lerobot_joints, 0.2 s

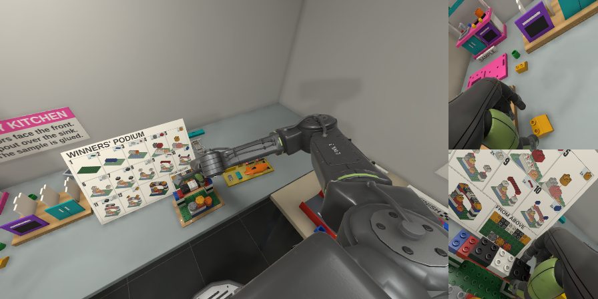R joints 75 45 -100 114 32 -68 84, 482 -150 885, 1 0 -100, 100 1 1, 15, tips 15 25 124, 15 64 125, 6 45 63, -10 43 56, -22 42 51. L joints 41 89 -77 98 45 -24 55, 402 518 838, 0 0 -100, -98 -22 -1, 27, tips 15 -17 124, 15 -76 125, 7 -43 74, -10 -40 66, -21 -39 59. Torso joints 466. Base. Camera 93 -39 1438, 62 -36 -70, -50 -87 0
{"right_j1.pos": 74.6, "right_j2.pos": 44.9, "right_j3.pos": -99.9, "right_j4.pos": 113.7, "right_j5.pos": 32.3, "right_j6.pos": -67.7, "right_j7.pos": 84.2, "right_grip.pos": 15, "right_thumb_x.pos": 15.1, "right_thumb_y.pos": 24.6, "right_thumb_z.pos": 124.3, "right_index_x.pos": 15.1, "right_index_y.pos": 64.2, "right_index_z.pos": 125.1, "right_middle_x.pos": 6.3, "right_middle_y.pos": 44.6, "right_middle_z.pos": 62.7, "right_ring_x.pos": -10.2, "right_ring_y.pos": 43.4, "right_ring_z.pos": 55.5, "right_little_x.pos": -22.1, "right_little_y.pos": 42.0, "right_little_z.pos": 50.8, "left_j1.pos": 40.8, "left_j2.pos": 89.0, "left_j3.pos": -77.3, "left_j4.pos": 98.3, "left_j5.pos": 44.9, "left_j6.pos": -23.8, "left_j7.pos": 54.9, "left_grip.pos": 28, "left_thumb_x.pos": 14.8, "left_thumb_y.pos": -17.4, "left_thumb_z.pos": 124.1, "left_index_x.pos": 15.1, "left_index_y.pos": -75.8, "left_index_z.pos": 125.3, "left_middle_x.pos": 6.5, "left_middle_y.pos": -43.2, "left_middle_z.pos": 73.8, "left_ring_x.pos": -9.8, "left_ring_y.pos": -40.5, "left_ring_z.pos": 65.8, "left_little_x.pos": -21.3, "left_little_y.pos": -38.9, "left_little_z.pos": 59.5, "t1.pos": 465.6, "forward.pos": 0.0, "left.pos": 0.0, "turn_left.pos": 0.0}

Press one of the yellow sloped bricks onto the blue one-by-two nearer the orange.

{"right_j1.pos": 73.6, "right_j2.pos": 44.7, "right_j3.pos": -100.3, "right_j4.pos": 112.6, "right_j5.pos": 32.1, "right_j6.pos": -67.0, "right_j7.pos": 83.9, "right_grip.pos": 0, "right_thumb_x.pos": 19.9, "right_thumb_y.pos": 63.7, "right_thumb_z.pos": 107.3, "right_index_x.pos": 22.2, "right_index_y.pos": 28.9, "right_index_z.pos": 107.2, "right_middle_x.pos": 6.3, "right_middle_y.pos": 44.4, "right_middle_z.pos": 63.0, "right_ring_x.pos": -10.3, "right_ring_y.pos": 43.7, "right_ring_z.pos": 55.3, "right_little_x.pos": -21.3, "right_little_y.pos": 41.2, "right_little_z.pos": 50.6, "left_j1.pos": 40.8, "left_j2.pos": 88.9, "left_j3.pos": -77.3, "left_j4.pos": 98.3, "left_j5.pos": 45.1, "left_j6.pos": -24.0, "left_j7.pos": 54.7, "left_grip.pos": 29, "left_thumb_x.pos": 15.5, "left_thumb_y.pos": -16.7, "left_thumb_z.pos": 124.1, "left_index_x.pos": 15.0, "left_index_y.pos": -75.8, "left_index_z.pos": 125.2, "left_middle_x.pos": 6.6, "left_middle_y.pos": -44.0, "left_middle_z.pos": 73.1, "left_ring_x.pos": -9.9, "left_ring_y.pos": -40.5, "left_ring_z.pos": 65.7, "left_little_x.pos": -21.1, "left_little_y.pos": -38.9, "left_little_z.pos": 59.9, "t1.pos": 465.4, "forward.pos": 0.0, "left.pos": 0.0, "turn_left.pos": 0.0}
